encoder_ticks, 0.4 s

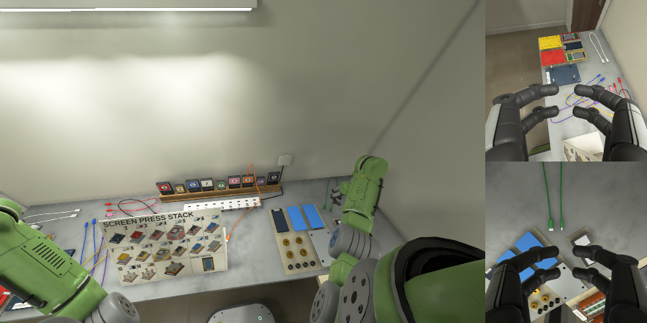R joints 42 4 65 35 133 129 -140, 446 -537 138, 1 -4 -100, -62 -78 2, 17, tips 18 -17 131, 18 17 130, -18 16 130, -18 -16 130. L joints 45 -17 71 86 114 130 -118, 357 590 329, 16 62 -76, 97 -26 0, 20, tips 18 18 131, 18 -18 130, -18 -18 130, -18 18 130. Torso joints 804. Base. Camera 115 -15 805, 71 -11 -69, -15 -99 0
2531,2097,2790,2449,3560,3511,450,17,18,-17,131,18,17,130,-18,16,130,-18,-16,130,2566,1856,2860,3021,3347,3522,710,20,18,18,131,18,-18,130,-18,-18,130,-18,18,130,804,0,0,2048

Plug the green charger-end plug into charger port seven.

2551,2148,2765,2401,3564,3521,412,17,18,-17,131,18,16,130,-18,16,130,-18,-16,131,2565,1856,2860,3021,3346,3521,710,20,18,18,131,18,-18,131,-18,-18,131,-18,18,131,804,0,0,2048
